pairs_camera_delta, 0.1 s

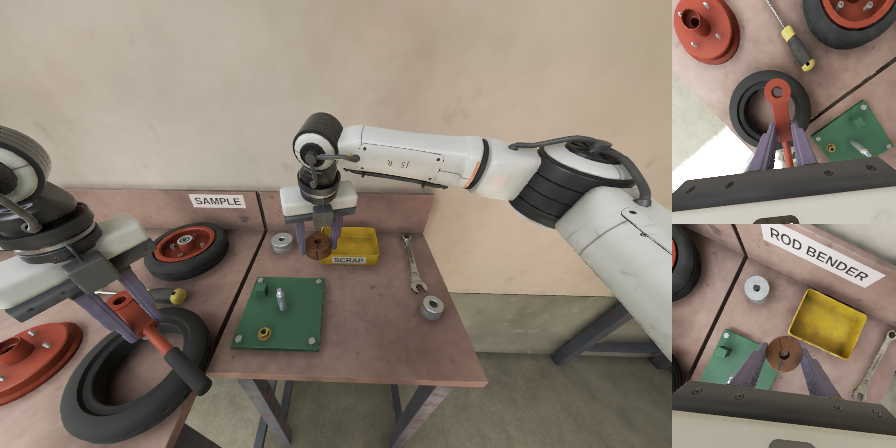R -40 49 512, -7 63 77, 97 -15 21, 59. L -303 155 350, -1 80 60, 53 -50 68, 25. Base. Camera 453, 0 -80 -60

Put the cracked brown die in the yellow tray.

R: position x=+31 y=-17 z=+37 rotation rx=+0.4 ry=+0.1 rz=+0.1 grip=-10 | L: position x=+1 y=-2 z=-2 rotation rx=+0.1 ry=-0.1 rz=+0.1 grip=-25 | base forward=+0 left=+0 turn_left=+0.0
